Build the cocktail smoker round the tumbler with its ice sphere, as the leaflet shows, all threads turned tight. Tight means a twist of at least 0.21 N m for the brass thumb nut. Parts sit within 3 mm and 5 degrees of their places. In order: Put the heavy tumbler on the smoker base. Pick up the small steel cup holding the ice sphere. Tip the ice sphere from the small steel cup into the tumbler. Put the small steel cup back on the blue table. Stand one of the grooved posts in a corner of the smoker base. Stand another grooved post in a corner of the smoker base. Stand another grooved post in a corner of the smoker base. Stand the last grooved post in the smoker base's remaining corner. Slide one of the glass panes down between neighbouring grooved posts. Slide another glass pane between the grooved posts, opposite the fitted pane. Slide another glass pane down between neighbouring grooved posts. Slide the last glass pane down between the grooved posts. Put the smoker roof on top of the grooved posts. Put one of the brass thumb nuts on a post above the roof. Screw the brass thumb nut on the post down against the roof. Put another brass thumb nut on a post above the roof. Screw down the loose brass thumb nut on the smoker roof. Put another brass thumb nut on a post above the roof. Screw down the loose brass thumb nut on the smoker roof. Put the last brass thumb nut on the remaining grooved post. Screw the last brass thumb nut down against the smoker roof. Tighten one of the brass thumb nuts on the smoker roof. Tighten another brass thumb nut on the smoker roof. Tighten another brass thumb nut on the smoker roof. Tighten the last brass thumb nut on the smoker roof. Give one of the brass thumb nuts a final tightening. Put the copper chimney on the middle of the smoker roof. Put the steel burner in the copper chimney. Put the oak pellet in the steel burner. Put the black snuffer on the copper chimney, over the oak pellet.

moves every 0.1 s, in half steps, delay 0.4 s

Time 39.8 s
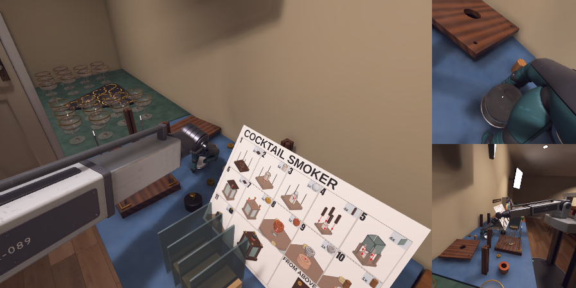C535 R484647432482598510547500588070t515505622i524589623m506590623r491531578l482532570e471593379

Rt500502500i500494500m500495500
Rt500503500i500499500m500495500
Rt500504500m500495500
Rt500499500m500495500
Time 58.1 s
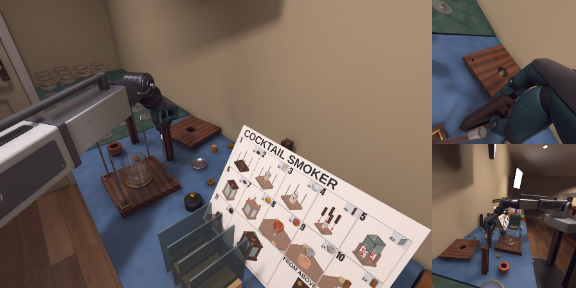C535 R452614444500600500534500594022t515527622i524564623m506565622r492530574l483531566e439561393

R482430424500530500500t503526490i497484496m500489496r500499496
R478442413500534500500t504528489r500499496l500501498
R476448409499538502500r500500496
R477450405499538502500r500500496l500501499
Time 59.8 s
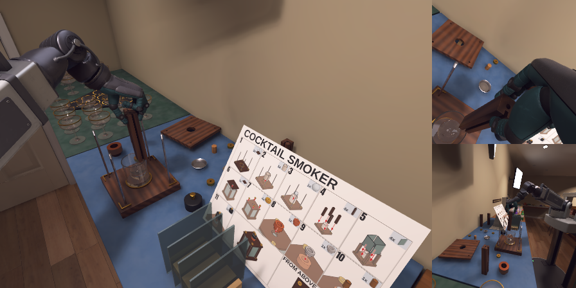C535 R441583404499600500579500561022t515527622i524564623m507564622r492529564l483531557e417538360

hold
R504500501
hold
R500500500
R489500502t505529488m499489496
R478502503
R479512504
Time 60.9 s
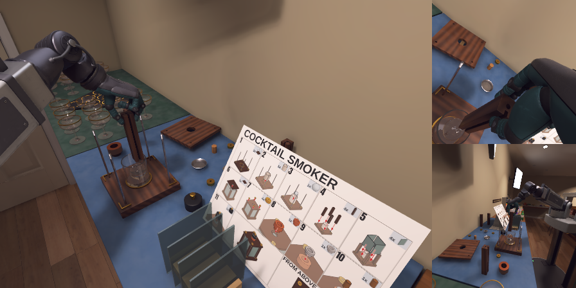C535 R437585405500600500579500561022t515527622i524564623m506564622r492529564l483531557e414540360

R503502500
hold
hold
hold
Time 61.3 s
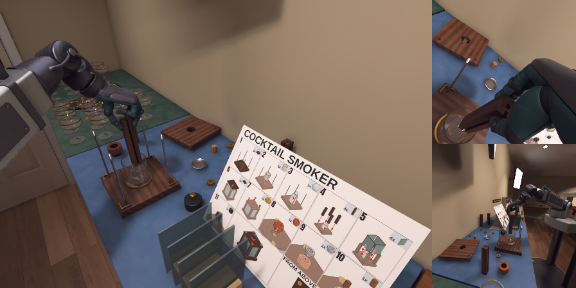C535 R437589405500600500579500561022t515527622i524564623m506564622r492529564l483531557e414543360

R504502501
R503504500
R503506500
hold
R504504501
hold
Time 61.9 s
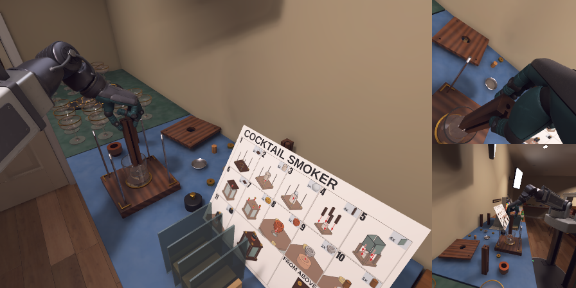C535 R436589405499600500579500561022t515527622i524564623m506564622r492529564l483531557e414543360

R503502500
R503502500
R503502500
R503502500
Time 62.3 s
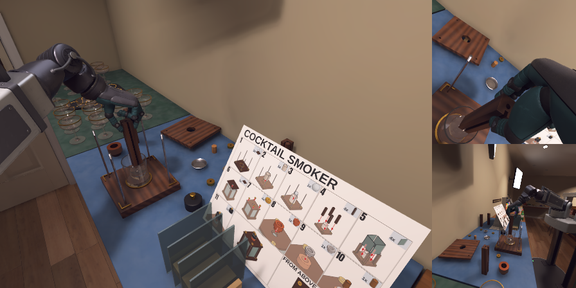C535 R437590405500600500579500561022t515527622i524564623m506564622r492529564l483531557e414544360

R503502500
R503502500
R503500500
hold
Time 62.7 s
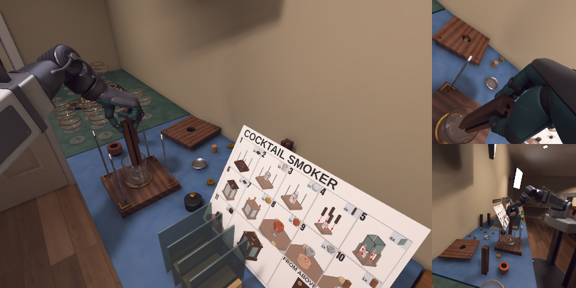C535 R436591405500600500579500561022t515527622i524564623m506564622r492529564l483531557e413544360

hold
hold
hold
hold
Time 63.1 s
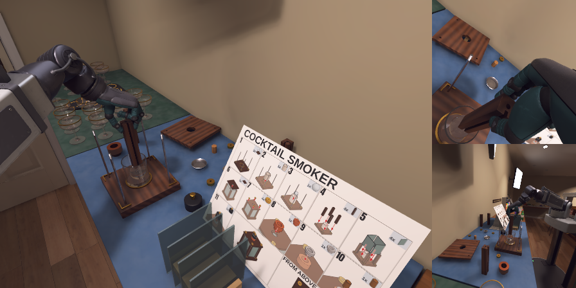C535 R436591405499600500579500561022t515527622i524564623m506564623r492529564l483531557e413544360

hold
R502500501498498499500
R499500504
R496500505500500500500
R495500504
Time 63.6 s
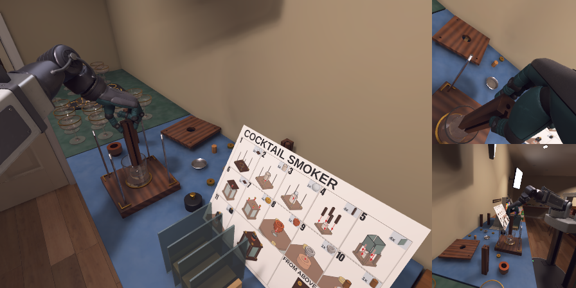C535 R436591405499600500579500561022t515527622i524564623m506564623r492529564l483531557e413544360

R495500504
R495500504
R495500504
R498500503m499490496
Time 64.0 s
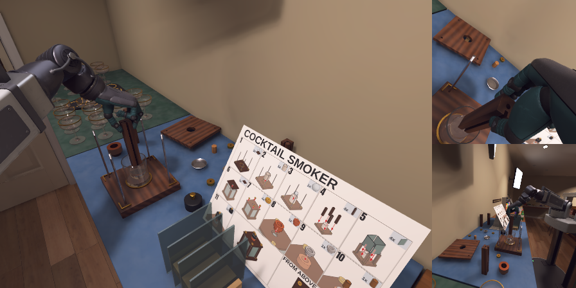C535 R435591406500600500579500562022t515527622i524564623m506564623r492529564l483531557e412544361

R500500503t504522492i499489497m499494498
Rt504521492m499495498
hold
Rt503520493i498487497m500494498
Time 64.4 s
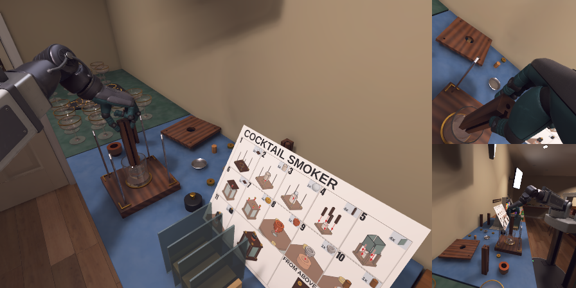C535 R433591407500600500579500562022t515527622i524564623m506564622r492529564l483531557e411544362

hold
R503498500
R503496500
R503496500
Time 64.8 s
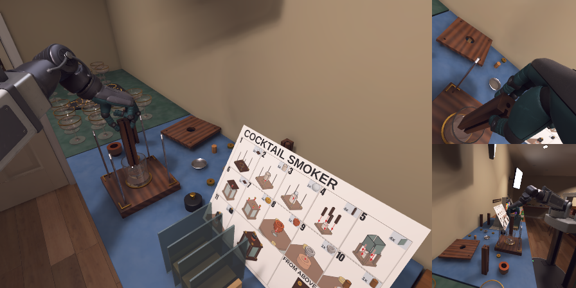C535 R433591407500600500579500562023t516528622i524565623m506565623r492529564l483531557e411544362

R503494500
R503490500
R503486500
R503476500
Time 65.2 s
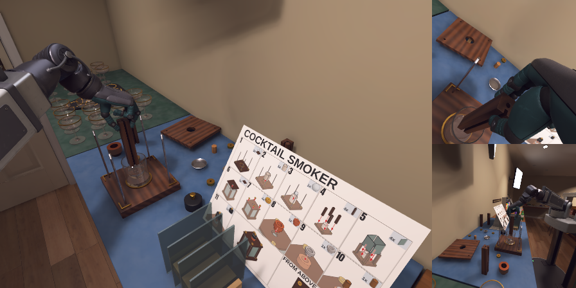C535 R433590407500600500579500562023t516528622i524565623m506565623r492529564l483531557e411544362

R506470499
R524476495t501520493m500493497
R540486490t502522492i498485496m500491497
R541494489t502525491i497484496m499490497
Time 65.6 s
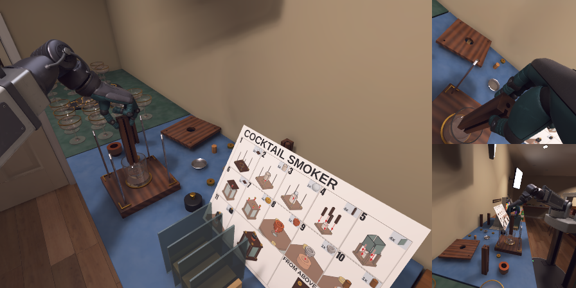C535 R433587407500600500579500562023t516528622i524565623m506565623r492529564l483531557e411541362

R536498489t503527489i497483496m499489496
R522500494
hold
Rt504528489
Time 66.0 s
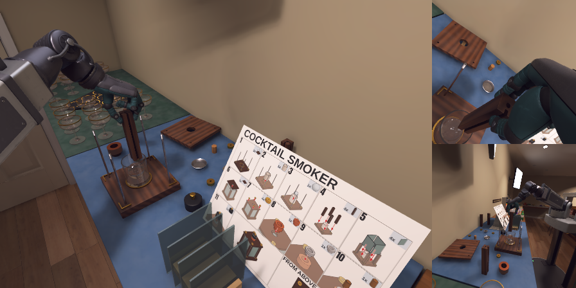C535 R439583405500600500579500562022t515528622i525565623m506565623r492529564l483531557e416538361

hold
R503496500
R503480502
R501460508
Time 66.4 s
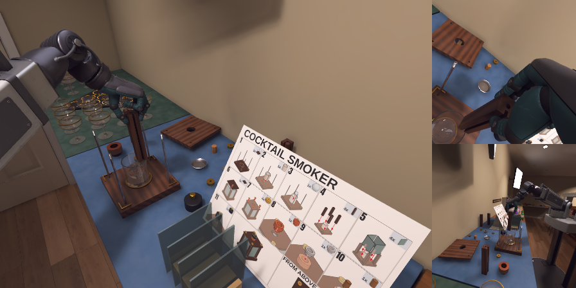C535 R442583404500600500579500562022t515527622i524564623m506564623r492529564l483531557e418538360

R499442522
R498432536
R494430554
R493434565
R493436572
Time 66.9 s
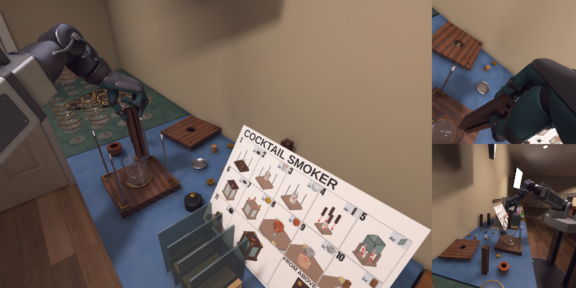C535 R441577405500600500579500562022t515527622i524564623m506564623r492529564l483531557e417532363

R494440571
R494454568
R494474561
R498504539
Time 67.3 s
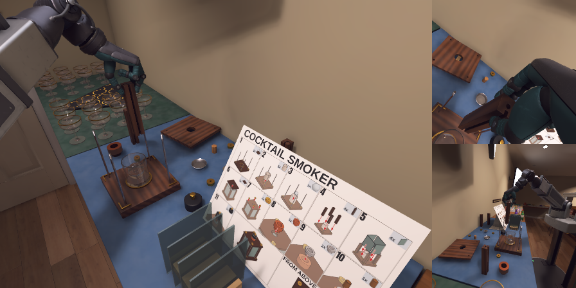C535 R440563418500600499579500562022t515527622i524564623m506564623r492529564l483531557e416519377

R502528514
R502524501
R503508500
hold
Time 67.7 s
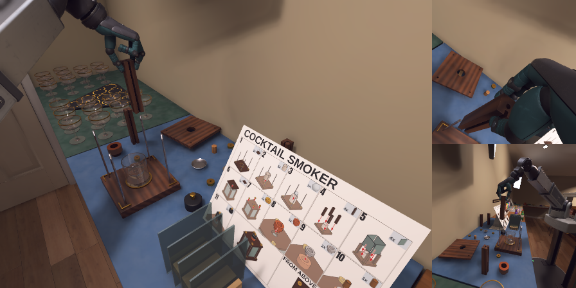C535 R438555432500600499579500562022t515527622i524564623m506564623r492529564l483531557e415513389

hold
R503500500
R503504500
R500508500
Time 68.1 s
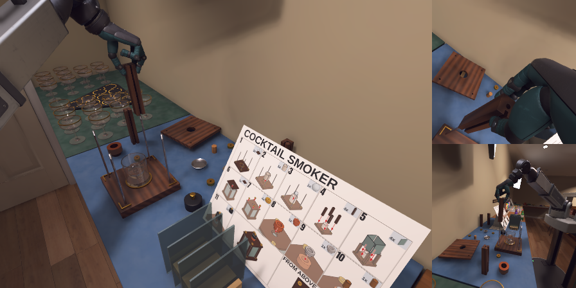C535 R438559433500600500579500562022t515527622i524564623m506564623r492529564l483531557e415516389

R500506500
R503504500
R503506500
R503508500
R503508500
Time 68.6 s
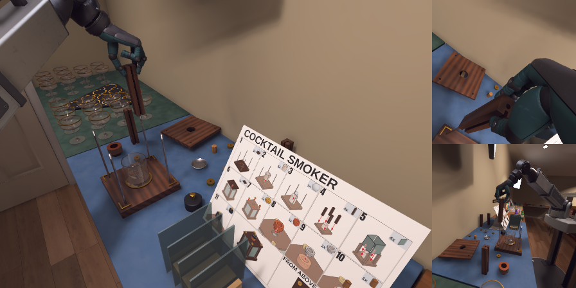C535 R437560433500600500579500562022t515527622i524564623m506564623r492529564l483531557e415517389

R503508500
R502508497
R503508492
R503506490
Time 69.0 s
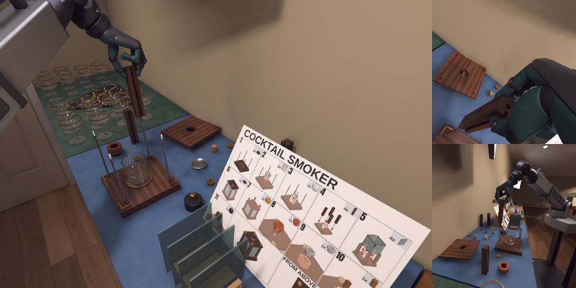C535 R437561433500600500579500562022t515527622i524564623m506564623r492529564l483531557e415519389

R502506491
R502506497
R503508500
R503508500
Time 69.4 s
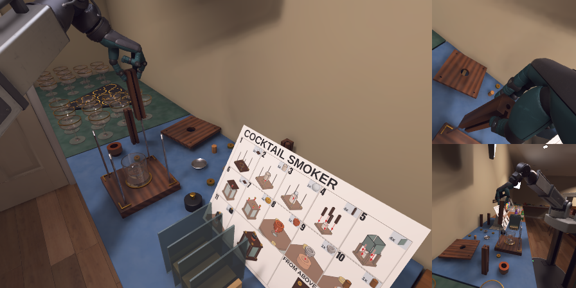C535 R437563432500600500579500562022t515527622i524564623m506564623r492529564l483531557e415520387

R502508501
R502508504
R502508507
R504506505
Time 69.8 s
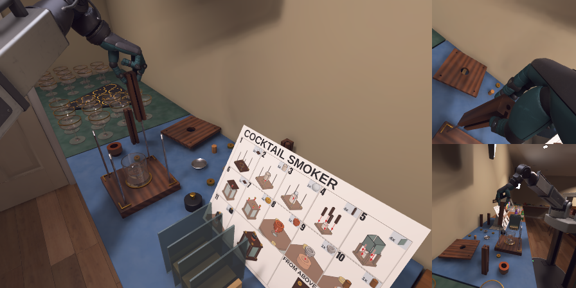C535 R437565431500600500579500562022t515527622i524564623m506564623r492529564l483531557e415522387

hold
hold
R503502500t504529488m500491497
R504512501
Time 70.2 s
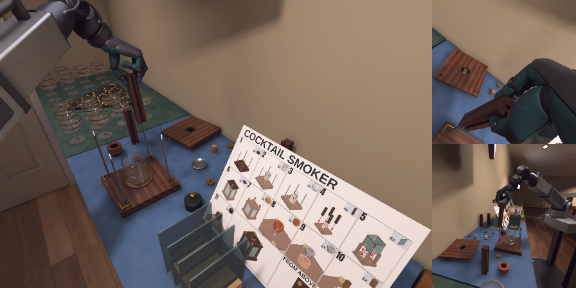C535 R437567432500600500579500562022t515527622i524564623m506564623r492529564l483531557e415523388

R503526502500498500500
R503534502
R502542501
R503554500t504525490i498486496m500493497
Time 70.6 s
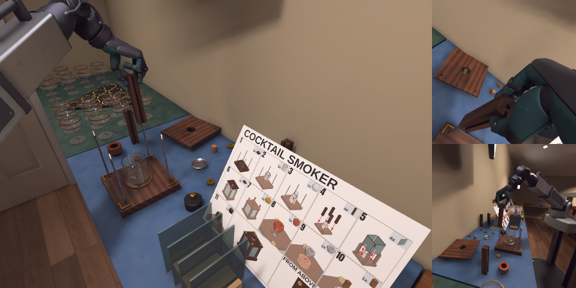C535 R437567432500600500579500562022t515527622i524564623m506564623r492529564l483531557e415524388

R503566500t503522492i498487497m500494498
R503572500499500502500t503521492i498488497m500495498
R503576500t503522492m500494498
R503576500t504525491i498486497m499492497
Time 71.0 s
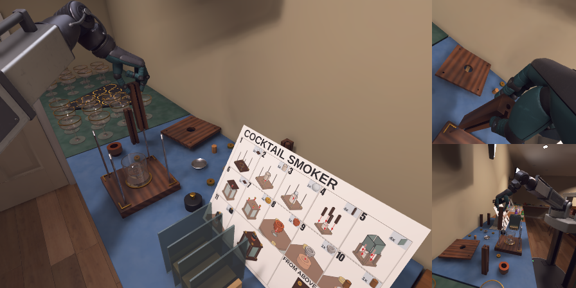C535 R437576433500600500578500562022t514527622i524564623m506564623r492529564l483531557e415533388

R503572500t505527489i498484496m499490496
R501560498t505528488
R501546498
R501534498
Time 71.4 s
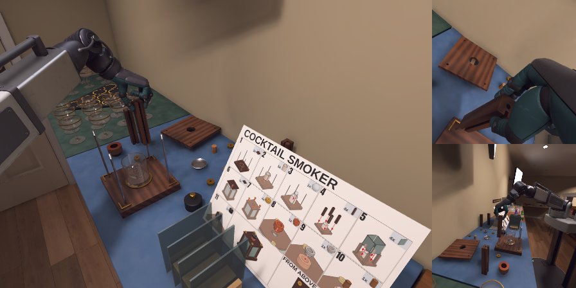C535 R437592433500600499578501562022t514527622i524564623m506565623r492529564l483531557e415546388

R501524498
R501516498
R501512498
R501510498
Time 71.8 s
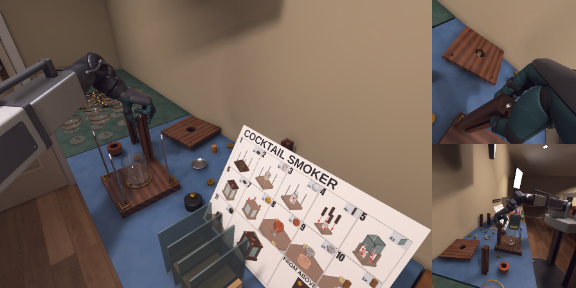C535 R437604433500600499578501562022t514527622i525564623m506565623r492529564l483531557e415555388

hold
Ri496483495
hold
hold
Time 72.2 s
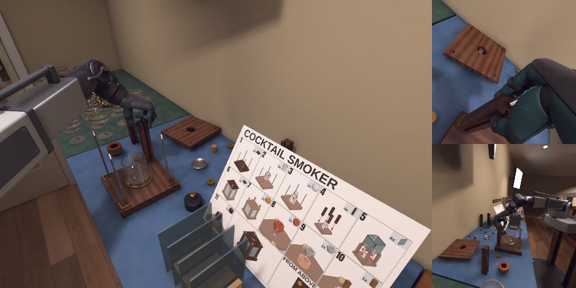C535 R437607433500600500578500562022t514528621i525564623m506565623r492529564l483531557e415557388

R502506497498504499500
R502504497500508497500
R502508497t505526490i497481495m500488496
R502512497
R502516497499502502500
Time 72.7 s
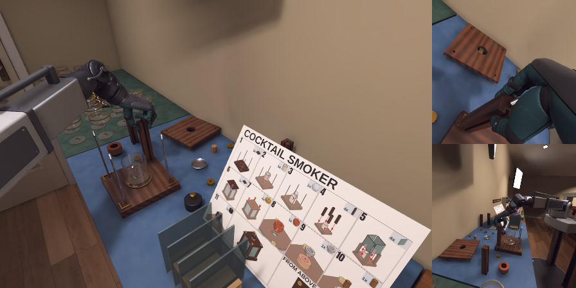C535 R437607433500600499578500562022t514528621i524565623m506566623r492529564l483531557e415557388

R503498500500500500500
R503496500500500500500
hold
hold
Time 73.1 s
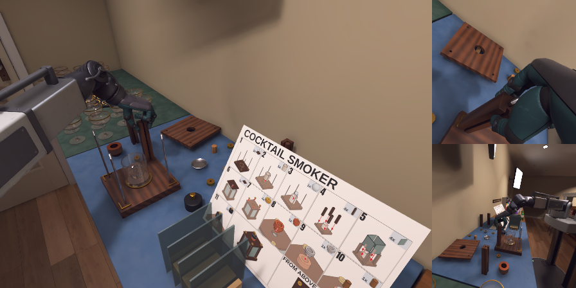C535 R437607432501600500580499560022t515529621i523565623m506566623r492529564l483531557e414558388

hold
hold
R500498497t503518494i499488497m500493497r500500499
Rt501504499i500497499m500498499r500500499l500501500
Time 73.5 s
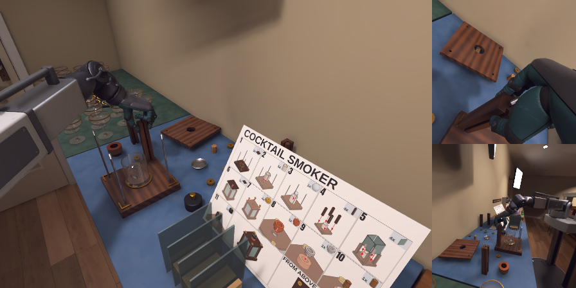C535 R438607432501600500580499559022t515528621i523564623m506565623r492529564l483531557e414557388

Rt500499500i499500500m500501500r499500500l499500500
Ri499500500r499500500l500499500
Rt500499500r500501500l501500500
Rt500499500i500499500m500500499r501500500l501500500
Rt500496500i500502500m500503500
